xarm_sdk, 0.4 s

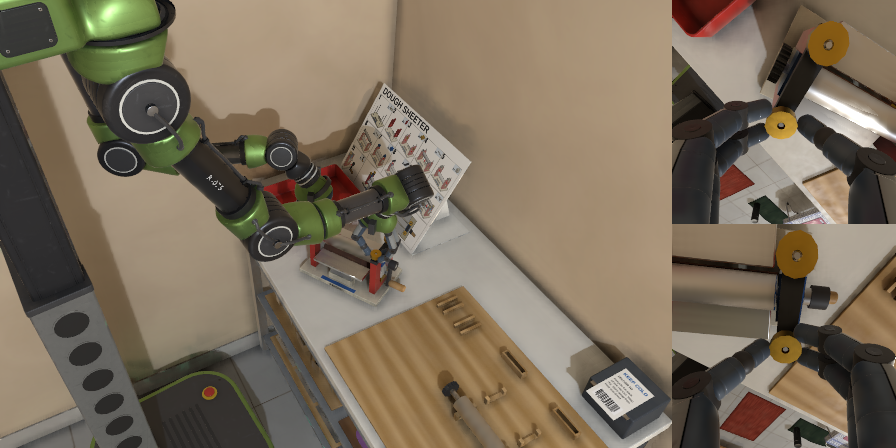R 544 -181 152, 0 0 -100, 59 -81 0, 19, tips 0 -19 145, 12 17 145, -12 17 146. L 472 -24 153, -1 0 -100, 73 -68 0, 21, tips 0 20 145, 12 -18 146, -12 -19 146. Base. Camera -94 -996 1223, 39 61 -69, 84 -55 0
right.set_servo_cartesian([543.5, -181.3, 152.4, 180.0, -0.1, 36.1])
right.set_gripper_position(130)
right.move_thumb(0.0, -19.4, 144.7)
right.move_index(11.5, 16.6, 145.5)
right.move_middle(-11.5, 17.2, 145.9)
left.set_servo_cartesian([472.2, -23.8, 153.1, -179.7, 0.3, 47.0])
left.set_gripper_position(142)
left.move_thumb(0.0, 19.6, 144.8)
left.move_index(11.5, -18.3, 146.0)
left.move_middle(-11.5, -18.9, 146.3)
base.move(0.0, 0.0, 0.0)

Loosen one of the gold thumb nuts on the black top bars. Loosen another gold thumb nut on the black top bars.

right.set_servo_cartesian([543.4, -181.7, 152.5, 180.0, 0.0, -13.9])
right.set_gripper_position(241)
right.move_thumb(0.0, -26.5, 144.6)
right.move_index(11.5, 26.2, 146.0)
right.move_middle(-11.5, 25.2, 145.9)
left.set_servo_cartesian([470.4, -25.2, 152.7, -179.7, 0.1, -3.0])
left.set_gripper_position(237)
left.move_thumb(0.0, 26.1, 144.7)
left.move_index(11.5, -26.0, 145.9)
left.move_middle(-11.5, -26.0, 146.2)
